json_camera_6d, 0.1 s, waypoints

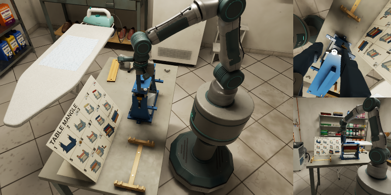R -29 -45 1002, -2 71 71, -100 2 -5, 54. Base. Camera 919, 2 -71 -71
{"arm": {"position": [-0.029, -0.045, 1.002], "rotation": [0.056, 0.706, -0.706, -0.998, 0.024, -0.055], "gripper": 0.054}, "base": [0.000, 0.000, 0.000]}

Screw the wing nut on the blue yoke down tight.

{"arm": {"position": [-0.029, -0.044, 1.004], "rotation": [0.063, 0.705, -0.707, -0.998, 0.032, -0.057], "gripper": 0.056}, "base": [0.000, 0.000, 0.000]}
